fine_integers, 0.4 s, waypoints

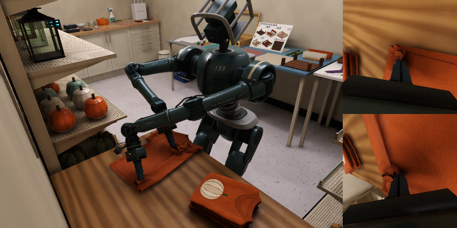R 338 -41 834, 9 58 -81, 7 -82 -57, 2. L 578 28 827, 21 57 -79, 6 -82 -57, 2. Base. Camera 935 718 1551, -54 -69 -49, -76 64 -6
33822,-4059,83355,-25216,-534,-1374,229,57784,2848,82664,-25129,84,-2933,223,0,0,0

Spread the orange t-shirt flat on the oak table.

34038,-5097,83388,-25209,-524,-1375,0,57793,2008,82748,-25115,86,-2937,0,-1,1,0
